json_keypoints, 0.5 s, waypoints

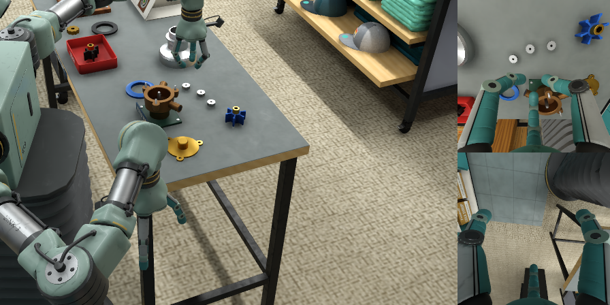R 386 -235 190, 0 0 -100, 0 100 0, 142, tips 0 -82 147, 71 41 147, -71 41 147. L 466 502 142, 0 0 -100, 80 -60 0, 31, tips 0 24 146, 21 -12 147, -21 -12 147. Base. Camera 478 -1132 1162, 6 76 -64, 100 -3 5
{"right": {"points": [386.2, -234.8, 309.7, 385.9, -316.0, 189.8, 385.9, -153.9, 189.6], "thumb": [0.0, -81.8, 146.7], "index": [70.7, 40.8, 146.7], "middle": [-70.7, 40.8, 146.7]}, "left": {"points": [465.7, 501.2, 262.0, 486.4, 486.3, 142.0, 445.1, 516.9, 142.1], "thumb": [0.0, 23.6, 146.1], "index": [20.8, -11.7, 146.6], "middle": [-20.5, -11.8, 146.8]}, "base": [0.0, 0.0, 0.000]}

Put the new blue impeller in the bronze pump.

{"right": {"points": [386.1, -235.5, 309.8, 386.0, -316.4, 189.7, 386.0, -154.3, 189.9]}, "left": {"points": [592.3, 412.8, 245.1, 613.6, 397.8, 125.1, 572.2, 428.5, 125.0], "thumb": [0.0, 22.9, 146.1], "index": [21.3, -12.1, 146.3], "middle": [-20.5, -11.7, 146.8]}, "base": [-0.1, 0.1, 0.000]}
